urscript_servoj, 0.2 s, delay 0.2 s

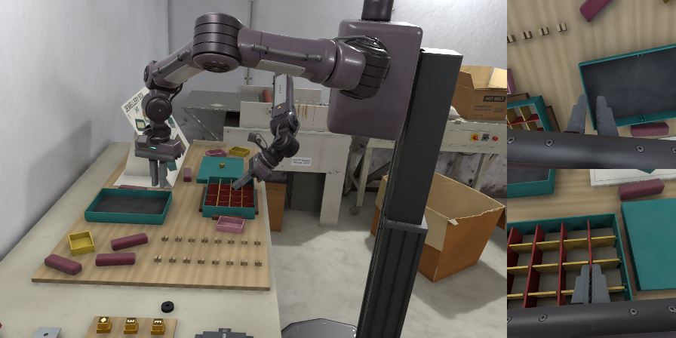R joints 76 29 -132 119 -1 -69 -63, 401 -31 42, 68 19 -71, 27 -96 0, 2. L joints 101 29 -122 80 -66 14 50, 556 198 124, 0 0 -100, 100 -1 0, 13. Torso joints 835. Base. Camera 85 1108 592, 21 -90 -38, -97 -25 6
servoj([1.3344, 0.4986, -2.3106, 2.0776, -0.0259, -1.1983, -1.0927]) # right
rq_move(251) # right
servoj([1.7649, 0.5129, -2.1259, 1.3979, -1.1446, 0.2385, 0.8787]) # left
rq_move(226) # left
set_torso([0.835])
set_base([0.000, 0.000, 0.0000])

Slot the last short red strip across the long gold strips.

servoj([1.3412, 0.4979, -2.3181, 2.0782, -0.0228, -1.1892, -1.0957]) # right
rq_move(216) # right
set_base([0.000, 0.000, 0.0002])
